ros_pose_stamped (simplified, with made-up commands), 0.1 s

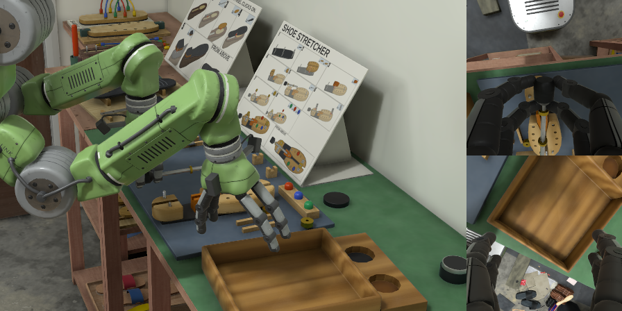R 403 -350 144, 23 -1 -97, 50 -86 12, 126, tips 18 -74 147, 18 74 147, -18 74 147, -18 -74 147. L 344 -27 104, 4 0 -100, 16 99 1, 21, tips 19 18 145, 18 -19 146, -18 -8 145, -18 8 145. Base. Camera -99 -1367 816, 39 82 -43, 91 -42 2
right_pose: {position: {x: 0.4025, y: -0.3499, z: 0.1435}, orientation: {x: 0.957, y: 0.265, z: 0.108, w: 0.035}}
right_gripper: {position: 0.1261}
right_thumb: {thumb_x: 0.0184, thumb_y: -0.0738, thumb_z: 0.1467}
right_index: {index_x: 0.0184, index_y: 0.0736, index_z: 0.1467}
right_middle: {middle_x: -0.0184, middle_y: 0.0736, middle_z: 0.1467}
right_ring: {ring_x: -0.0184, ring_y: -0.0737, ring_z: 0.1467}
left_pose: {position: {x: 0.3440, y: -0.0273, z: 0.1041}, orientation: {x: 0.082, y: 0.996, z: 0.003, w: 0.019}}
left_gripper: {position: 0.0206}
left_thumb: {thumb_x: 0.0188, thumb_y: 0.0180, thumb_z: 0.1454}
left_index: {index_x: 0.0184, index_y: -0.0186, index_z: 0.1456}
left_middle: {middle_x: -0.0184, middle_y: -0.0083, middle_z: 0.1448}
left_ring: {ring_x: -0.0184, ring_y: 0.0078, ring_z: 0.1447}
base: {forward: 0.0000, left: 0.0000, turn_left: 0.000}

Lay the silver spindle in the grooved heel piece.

right_pose: {position: {x: 0.4028, y: -0.3499, z: 0.1435}, orientation: {x: 0.957, y: 0.265, z: 0.108, w: 0.035}}
left_pose: {position: {x: 0.3207, y: -0.0403, z: 0.0871}, orientation: {x: 0.029, y: 1.000, z: -0.001, w: 0.001}}
left_gripper: {position: 0.0061}
left_thumb: {thumb_x: 0.0188, thumb_y: -0.0056, thumb_z: 0.1338}
left_index: {index_x: 0.0184, index_y: 0.0162, index_z: 0.1268}
left_middle: {middle_x: -0.0184, middle_y: 0.0192, middle_z: 0.1282}
left_ring: {ring_x: -0.0184, ring_y: -0.0186, ring_z: 0.1290}
base: {forward: 0.0000, left: -0.0001, turn_left: 0.000}
